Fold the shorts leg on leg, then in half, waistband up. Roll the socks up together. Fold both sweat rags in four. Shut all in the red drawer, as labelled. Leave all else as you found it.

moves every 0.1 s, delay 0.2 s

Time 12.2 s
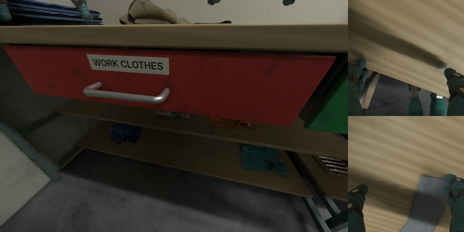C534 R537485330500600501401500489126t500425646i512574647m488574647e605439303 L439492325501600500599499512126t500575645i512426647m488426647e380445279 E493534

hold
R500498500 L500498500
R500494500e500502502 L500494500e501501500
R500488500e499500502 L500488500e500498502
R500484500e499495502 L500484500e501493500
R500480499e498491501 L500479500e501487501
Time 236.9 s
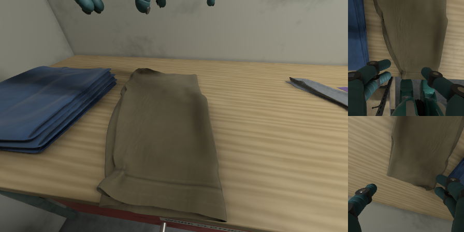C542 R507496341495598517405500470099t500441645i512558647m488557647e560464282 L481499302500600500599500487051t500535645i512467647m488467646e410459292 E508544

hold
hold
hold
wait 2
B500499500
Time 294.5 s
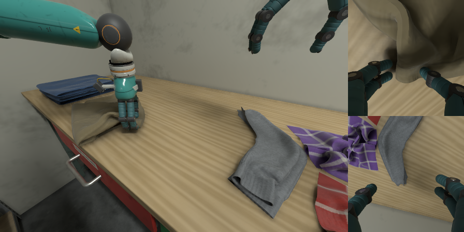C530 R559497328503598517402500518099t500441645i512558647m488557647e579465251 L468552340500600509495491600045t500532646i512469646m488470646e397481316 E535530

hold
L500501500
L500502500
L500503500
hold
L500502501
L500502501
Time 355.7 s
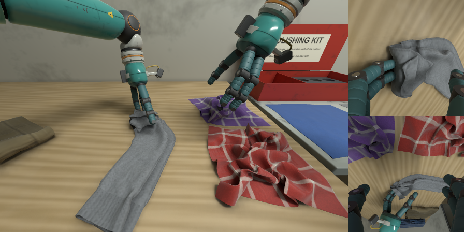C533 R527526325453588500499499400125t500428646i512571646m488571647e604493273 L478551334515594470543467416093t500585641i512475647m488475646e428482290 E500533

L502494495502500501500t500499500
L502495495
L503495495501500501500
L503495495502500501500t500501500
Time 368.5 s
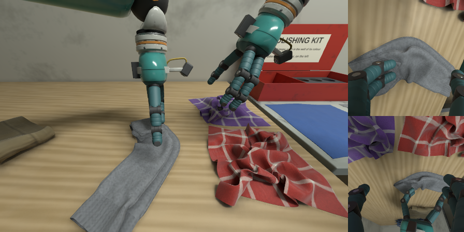C533 R527526325453588500499499400125t500428646i512571646m488571647e604493273 L490544313503597478512477403093t500585641i512475647m488475646e423476290 E500533

L496499500507496502500t500484500
L495499501507495502500t500481500
L496500501507495502500t500480500
L496501500507495502500t500483500
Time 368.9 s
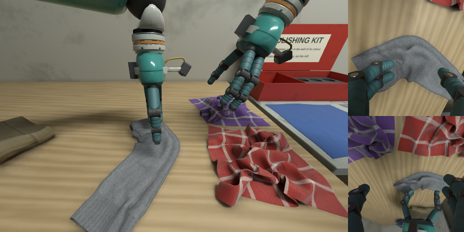C533 R527526325453588500499499400125t500428646i512571646m488571647e604493273 L489543313502599485517484403072t500562646i512473647m488472646e421475290 E500533

L496500500507495502500t500487500
L497500500507495501500t500488500
L497500500507495501500
L497500501507495502500t500497499i500503499m500503499
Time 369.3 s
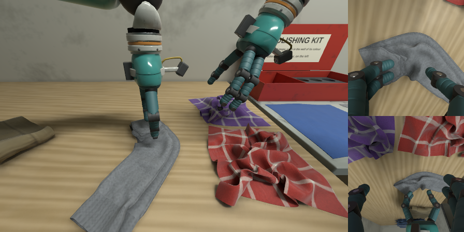C533 R527526325453588500499499400125t500428646i512571646m488571647e604493273 L487543314500600495525495403051t500540646i512472647m488472646e418474289 E500533

L497500501507495502500t500497499i500499500m500500501e499493500
L498500500507495502500t500496499i500502500m500502500
L498500500507495502500t500491498i500505499m500505499
L498502500506495503500t500499500i500501500m500500499
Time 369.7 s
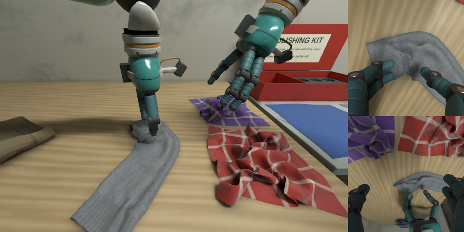C533 R527526325453588500499499400125t500428646i512571646m488571647e604493273 L485544314498600506532506406042t500533645i512473646m488473646e416472289 E500533

L498502501506495503500t500500501i500498500m500498500
L499503501507495503500i500496501
L499505500507495503500
L499506500506495503500
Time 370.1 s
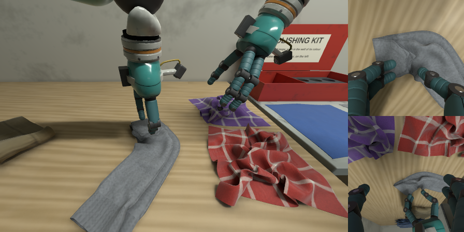C533 R527526325453588500499499400125t500428646i512571646m488571647e604493273 L484544315493599515539517409037t500529645i512475646m488474646e417471289 E500533

L499506500506495503500
L499506500505496502500
L500505500504498502500
L500502500502499501500
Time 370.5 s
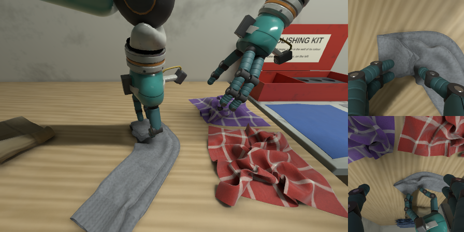C533 R527526325453588500499499400125t500428646i512571646m488571647e604493273 L484547315487596525545528415040t500529646i512472647m488473646e420472290 E500533

hold
hold
hold
hold
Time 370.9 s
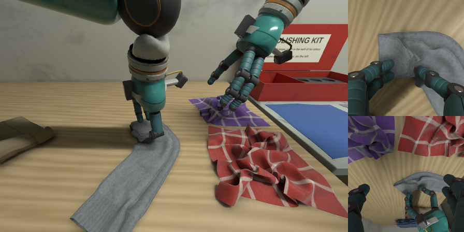C533 R527526325453588500499499400125t500428646i512571646m488571647e604493273 L484548315485595527546531417040t500529646i512472647m488473646e421472290 E500533

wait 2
L499502501
L499504501
L499506501
L499507501500500501500
L498505502
L498502503
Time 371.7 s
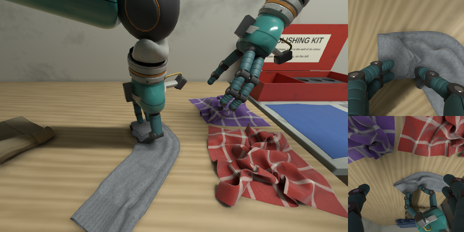C533 R527526325453588500499499400125t500428646i512571646m488571647e604493273 L483549316485595527546531417040t500529646i512472647m488473646e420473290 E500533

L498500504
L497500505
L497500506
L497500507
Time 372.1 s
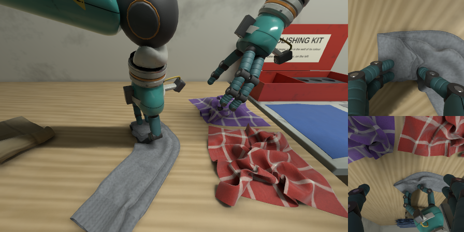C533 R527526325453588500499499400125t500428646i512571646m488571647e604493273 L482550317484595527546531417040t500529646i512472647m488473646e420474290 E500533

L497500507
L496499507
L496499507
L496499506499500499500
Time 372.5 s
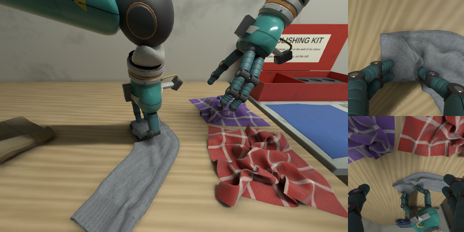C533 R527526325453588500499499400125t500428646i512571646m488571647e604493273 L481550320485595527546531417040t500529646i512472647m488473646e419473290 E500533

L497499505
L497498506499500499500
L497497506
L497496505499500500500
